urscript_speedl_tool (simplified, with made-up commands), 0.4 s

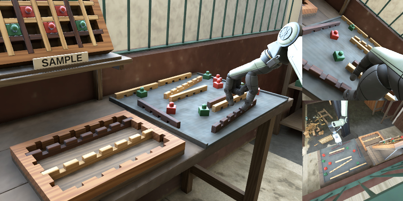R 300 333 823, 0 100 0, -71 0 71, 14, tips 20 33 148, 20 79 150, 8 52 90, -13 48 80. Base. Camera 393, 1 37 93, 100 -3 0

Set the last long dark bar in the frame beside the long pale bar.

speedl(in_tool([0.000, -0.002, 0.040, 0.00, 0.00, 0.00]), a=5)
rq_move(236)
set_thumb([0.000, 0.011, 0.000])
set_index([0.003, -0.013, 0.000])
set_middle([0.000, 0.000, 0.000])
set_ring([0.000, 0.000, 0.000])
set_base([0.000, 0.000, 0.000])
